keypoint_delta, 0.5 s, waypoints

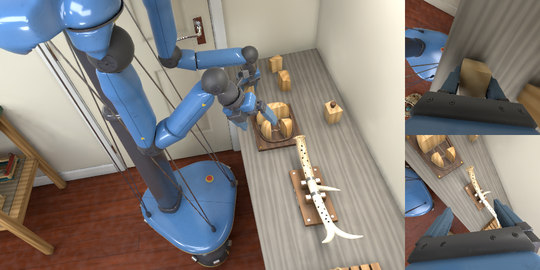R 39 797 672, 48 88 2, 84 -46 -29, 94. L 26 1097 1131, -8 99 13, 94 2 35, 53. Base. Camera 1130, -13 77 62, 99 17 0

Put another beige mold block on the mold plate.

R501500500498500499499502500 L503449498493501495505501501 B500500500
